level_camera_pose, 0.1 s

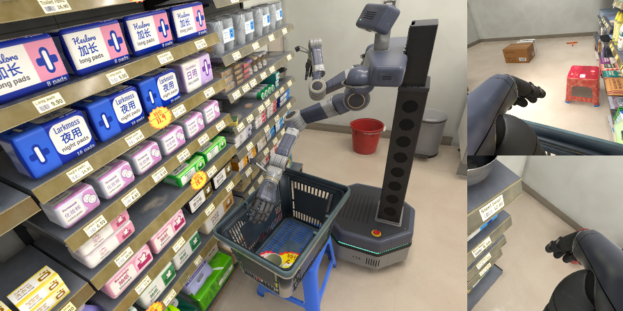R 405 566 1825, -22 97 -4, 34 11 93, 96, tips 15 -12 123, 21 106 124, 4 106 125, -13 107 122, -28 104 102. L -33 777 839, -56 79 -24, 2 30 95, 96, tips 15 12 123, 21 -104 125, 4 -106 125, -12 -107 122, -28 -104 102. Camera 1508, -7 51 86, 99 14 0
R601641706478597496534511593096t500500500i500500500m500500500r500500500l500500500 L492694460444579476502530595096t500500500i500500500m500500500r500500500l500500500

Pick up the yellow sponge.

L488685463442577475514540591096t500500501i500498500r500501500
